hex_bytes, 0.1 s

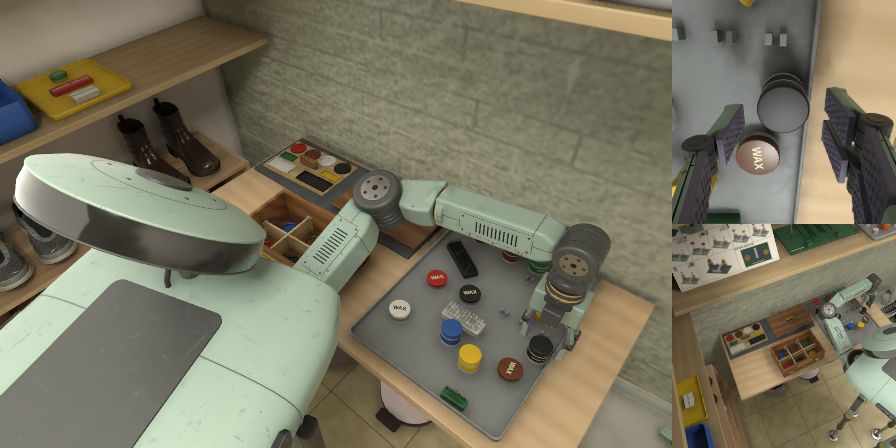R 339 793 481, 0 100 0, 76 0 -65, 60. Base. Camera 864, -6 69 73, 100 8 0

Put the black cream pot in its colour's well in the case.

7FE7FF8728008008007FD800800800
